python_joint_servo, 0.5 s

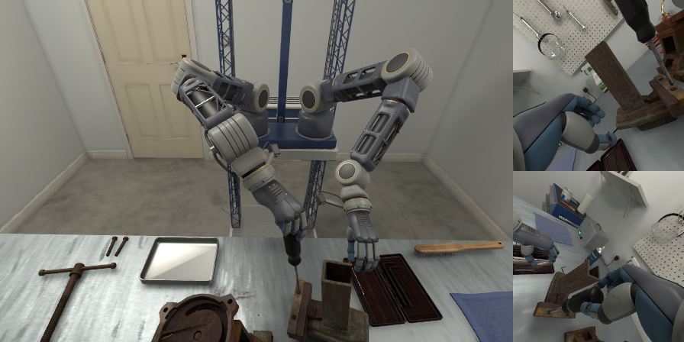R joints 32 65 71 68 -38 41 -20, 869 -33 268, 2 19 -98, 74 66 14, 14, tips 14 21 104, 13 58 105, 5 38 53, -9 36 47. L joints 36 59 47 108 18 -42 -45, 837 133 132, 42 -7 -90, -90 -9 -42, 30, tips 13 -18 105, 18 -61 105, 3 -60 105, -10 -61 102. Torso joints 673. Camera 1237 -98 667, -82 -1 -57, -2 100 0
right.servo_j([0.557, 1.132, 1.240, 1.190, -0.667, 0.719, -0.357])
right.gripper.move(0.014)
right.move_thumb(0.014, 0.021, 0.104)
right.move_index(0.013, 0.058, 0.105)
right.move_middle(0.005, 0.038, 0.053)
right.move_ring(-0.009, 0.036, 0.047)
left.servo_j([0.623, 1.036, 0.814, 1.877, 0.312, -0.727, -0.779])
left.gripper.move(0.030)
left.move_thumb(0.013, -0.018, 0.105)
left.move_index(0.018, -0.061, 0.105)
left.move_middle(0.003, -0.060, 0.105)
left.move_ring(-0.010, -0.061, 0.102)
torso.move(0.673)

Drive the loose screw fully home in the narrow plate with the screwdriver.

right.servo_j([0.421, 1.327, 1.444, 0.769, -0.598, 1.214, -1.044])
right.gripper.move(0.000)
right.move_thumb(0.018, 0.055, 0.089)
right.move_index(0.019, 0.024, 0.088)
left.servo_j([0.624, 1.036, 0.814, 1.877, 0.312, -0.727, -0.779])
left.move_thumb(0.013, -0.018, 0.104)
left.move_middle(0.004, -0.060, 0.105)
left.move_ring(-0.010, -0.062, 0.102)
